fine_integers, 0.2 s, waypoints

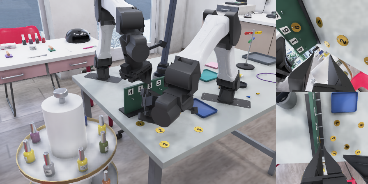R 265 17 125, -21 15 -97, 42 91 5, 8. L 383 69 59, -29 -78 -56, 73 20 -66, 46. Camera 997 268 474, -83 -33 -46, -38 93 1
26454,1655,12474,-6156,-28361,-1472,800,38262,6950,5886,12890,23203,-13958,4584

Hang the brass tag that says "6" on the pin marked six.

26799,292,17465,-5915,-28809,-4684,4457,38266,6955,5883,12889,23205,-13957,4567
